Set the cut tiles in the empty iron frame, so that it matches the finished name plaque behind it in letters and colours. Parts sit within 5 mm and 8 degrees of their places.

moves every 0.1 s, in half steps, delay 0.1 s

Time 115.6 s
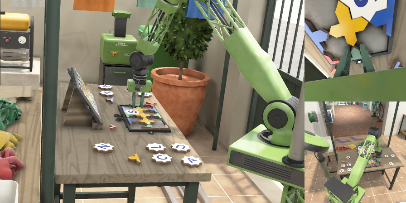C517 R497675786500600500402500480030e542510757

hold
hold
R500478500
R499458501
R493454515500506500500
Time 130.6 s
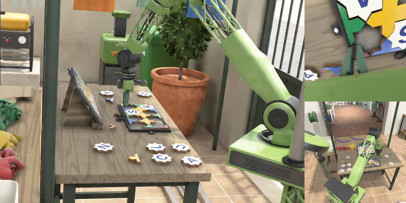C517 R483674788500600500521500402009e536514756

hold
hold
hold
hold
R500484500
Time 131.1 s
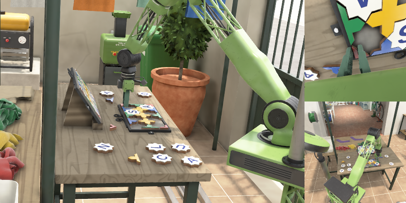C517 R483674788500600500522500402016e536514756

R499468504500498500500
R493460515500490500500
R482464531500478500500
R469474552500464500500
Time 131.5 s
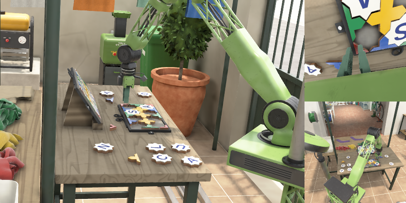C517 R482668790500600500527500404017e540511755

R458484571500452500540
R450494587500444500540
R447496592500440500540
R445500595500438500540
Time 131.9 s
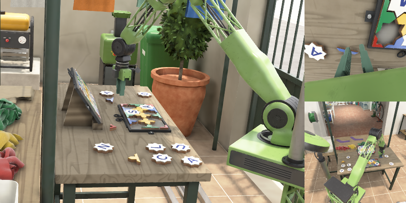C517 R472664807500600500561500421037e537518764

R443504594501438501534
R450506587501440501500
R456508576501446501500
R467510555501460501500
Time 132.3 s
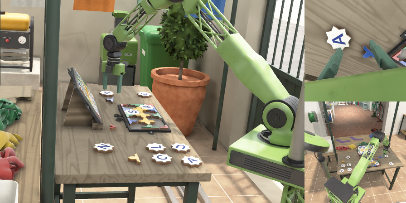C517 R462665825500600500588500452078e533527772

R478510538500472500500
R490506521500484500500
R496504510
hold
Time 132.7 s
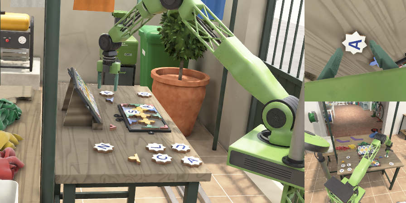C517 R456667834501600500596499474078e530535777

hold
hold
hold
hold
R499516499
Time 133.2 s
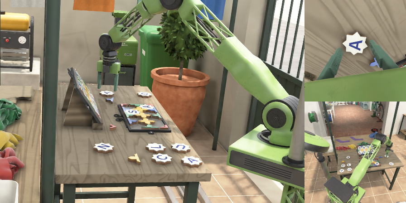C517 R456667834500600500596500474078e530535777

R499530499
R500532500
R503520500501500501478
R501510499
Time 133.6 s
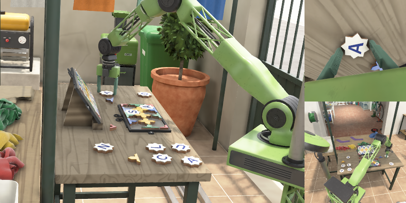C517 R456672834500600500596500473077e529538778

R500506500500500500500
hold
hold
R499486501
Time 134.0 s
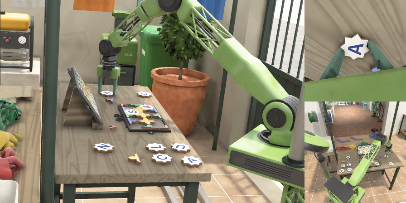C517 R457673834500600500596500473068e529538778

R500468497500498500500
R509460486500492500500
R517462472500486500500
R528472451499476499500
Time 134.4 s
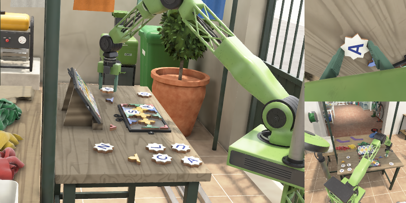C517 R458667832500600500597500478068e530534777

R539478431499468499500
R548488420500464500500
R554494412500462500500
R554498409499460499500
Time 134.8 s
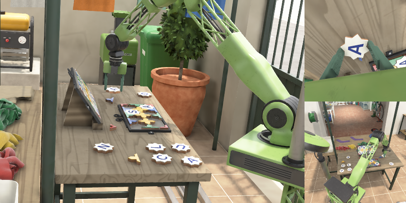C517 R467663816499600501600501502068e535523768

R552500410499458499500
R552500410499458499500
R554500412500460500500
R550502419500462500500
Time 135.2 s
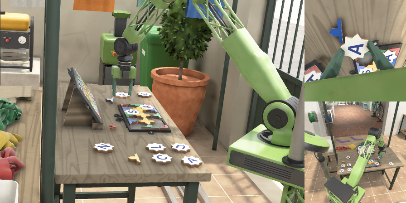C517 R479663796500600500594500533068e540512758

R544504427499466499500
R532504447499474499500
R522504465499482499500
R512504480499490499500
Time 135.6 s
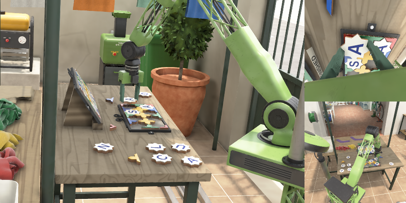C517 R487664783500600500584500554068e543505750

R504502490
hold
hold
hold
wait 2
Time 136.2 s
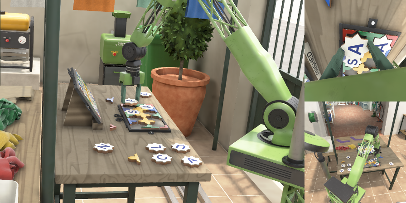C517 R488665781500600500583500557068e543505749

R499506501
R499512501
R500518500
R501518499
R500516500
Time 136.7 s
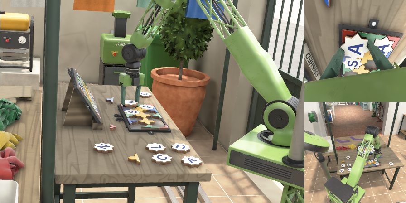C517 R488667781500600500583500556068e542506749

R500512500
hold
hold
hold
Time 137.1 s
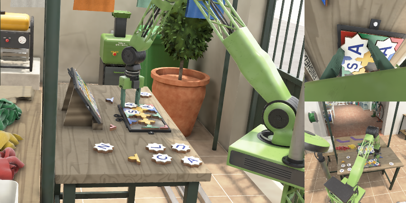C517 R488670781500600500583500556068e540508750

R500500500500500500510
R500500500500500500506
hold
hold
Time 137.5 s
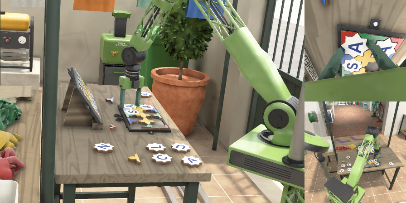C517 R488670781500600500583500556074e540508750

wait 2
R500482500
R497468503500498500500
R486474514500486500500
R470494529500474500500
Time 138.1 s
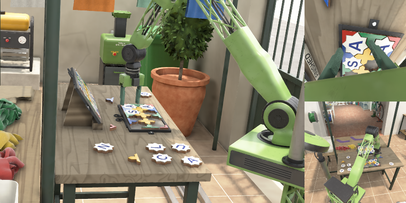C517 R488666781500600500582500557074e542506749

R455504543500458500500
R442504553500446500460
R432506560500436500460
R432508562500430500460
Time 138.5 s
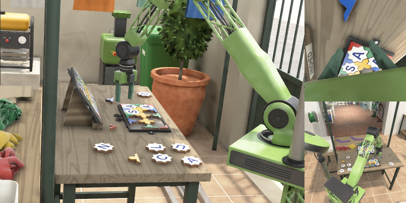C517 R479665790500600500561500579073e539510753

R437510561501432501468
R442512553501440501500
R457512539501454501500
R473512526500468500500
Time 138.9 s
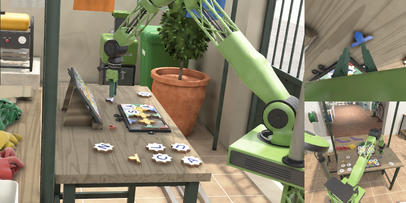C517 R465667803500600500515500599032e532520760

R487506513500482500500
R494502506
R499500501
hold
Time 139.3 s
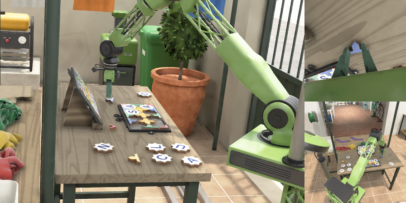C517 R461669806501600500500500600032e530524762

hold
hold
hold
R500518500
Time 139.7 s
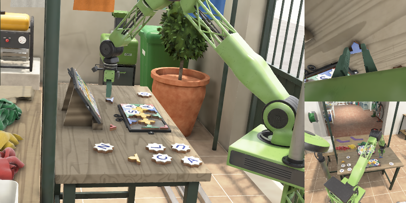C517 R461669806500600500500500600032e530524762

R501534499
R500536500
R500526500500498500478
R500516500
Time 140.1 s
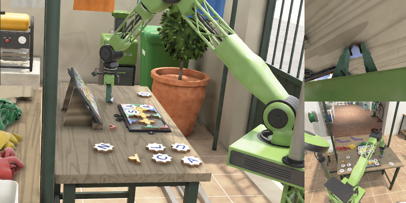C517 R461675806500600500500500600032e528527764

hold
R500500500
hold
R500500500
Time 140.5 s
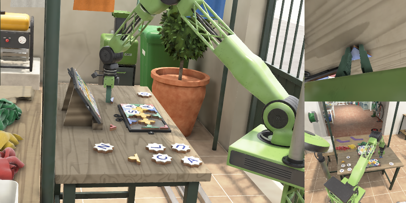C517 R461677806500600500499500600021e527528764

hold
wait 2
R500482500
R501464499
R507456493
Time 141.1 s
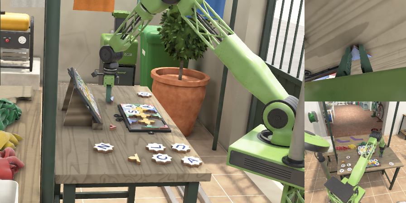C517 R461674806500600500499500600021e527528764

R514458483500498500500
R530458465500496500500
R546460447500496500500
R556476435500494500500
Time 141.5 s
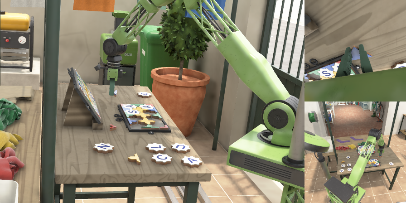C517 R466665801500600500497500600021e533519759

R565490426499494499500
R568496423499494499500
R568498423500494500500
R568500423500494500500
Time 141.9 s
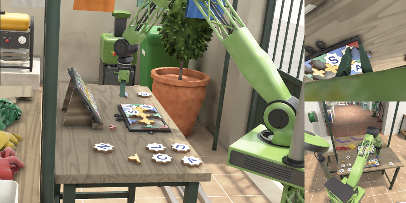C517 R480662784500600500493500600021e540508750

R569500422499494499500
R569498422499492499500
R568500423499492499500
R568500423499494499500
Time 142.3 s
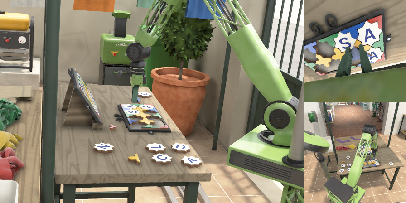C517 R495662767499600500487499599021e546500742

R566500422499494499500
R568500423499494499500
R566502425499494499500
R562502429500494500500
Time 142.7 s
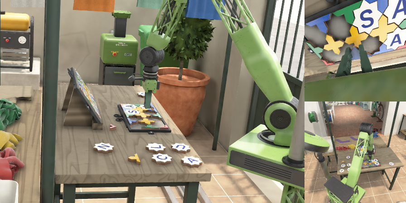C517 R510663750500600500483500599021e551493733

R555504439500494500500
R539504454
R526504469499498499500
R514504483
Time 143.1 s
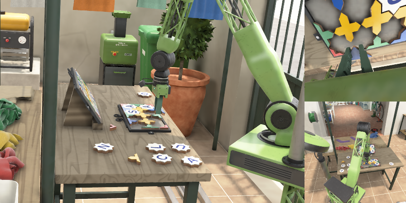C517 R520663738500600500480500598021e554490726

R507502493
hold
R500500500
hold
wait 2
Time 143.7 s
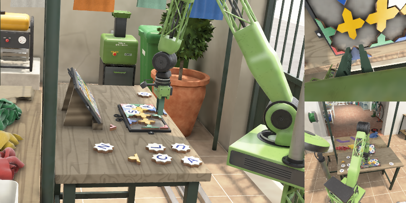C517 R522664737500600500479500598021e553490725

R500520500
R500540500
R499548501
R500542500
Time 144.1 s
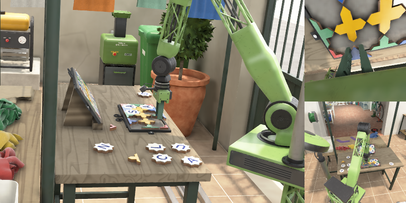C517 R522670737500600500479500598021e549493726

R500530500
R500518500
hold
hold
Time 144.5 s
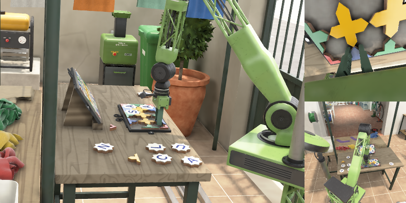C517 R522675737500600500479500598021e542498729

hold
R500500500500498500510
R500500500500498500509
R500500500500500500500
hold
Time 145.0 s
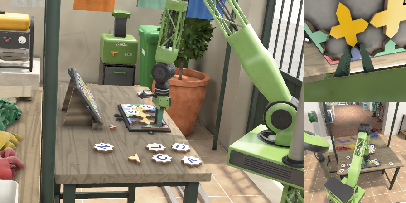C517 R522675737500600500478500598029e542498729

hold
hold
R500476500
R500450500
R501434499
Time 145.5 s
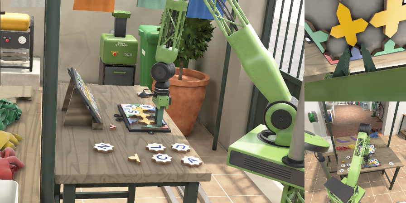C517 R522673737500600500479500598030e544497728

R500438500
R500460500
R500486500
hold
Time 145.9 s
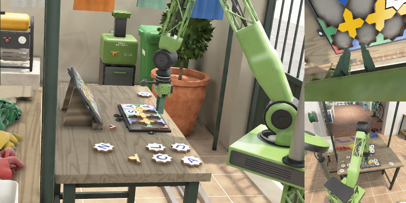C517 R522661737500600500479500598030e556488724

hold
B499501500
B496503499
B491508499
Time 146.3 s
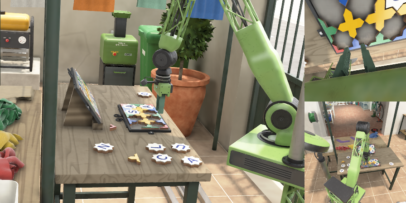C517 R522661736500600500479500598030e557488723

B486515498
B479522497
B473527495
B468532495
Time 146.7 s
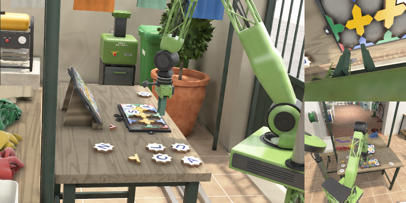C517 R525661727500600500479500598030e559488712

B464536494
B460539493
B456542493
B453545493
